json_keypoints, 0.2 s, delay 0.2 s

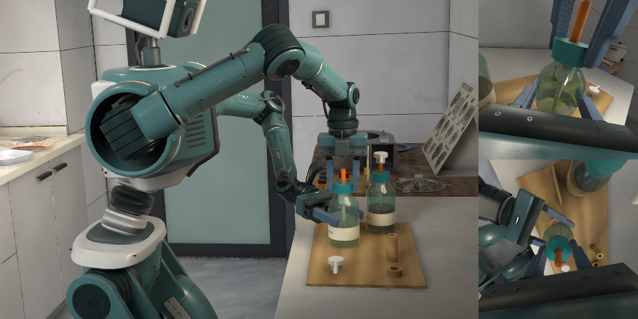R 430 116 151, 0 -1 -100, 100 -3 0, 45. L 437 110 75, 70 -70 -15, -70 -71 0, 69. Base. Camera 463 -1397 557, -17 96 -22, 98 17 -5
{"right": {"points": [430.5, 117.1, 271.4, 397.6, 117.4, 151.4, 462.9, 115.2, 151.3]}, "left": {"points": [352.9, 193.3, 92.7, 405.8, 78.2, 74.6, 468.5, 141.5, 74.4]}, "base": [0.0, 0.0, 0.000]}

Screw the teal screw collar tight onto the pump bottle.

{"right": {"points": [429.4, 118.2, 272.4, 390.1, 118.7, 152.1, 470.4, 115.9, 152.7]}, "left": {"points": [352.6, 192.4, 93.2, 407.8, 79.6, 74.6, 466.1, 138.7, 74.4]}}
